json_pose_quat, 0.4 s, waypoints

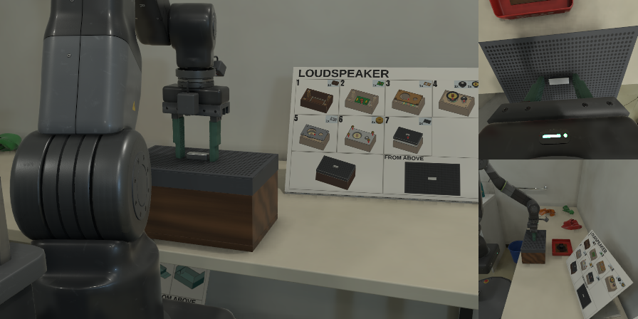R 467 52 144, 0 2 -100, -1 -100 -2, 56. Base. Camera -392 -328 381, 91 32 -26, 32 -95 -1
{"arm": {"position": [0.467, 0.052, 0.144], "rotation": [0.010, -1.000, 0.004, -0.001], "gripper": 0.056}, "base": [0.000, 0.000, 0.000]}

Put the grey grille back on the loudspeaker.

{"arm": {"position": [0.467, 0.052, 0.160], "rotation": [0.011, -1.000, 0.001, -0.001]}}
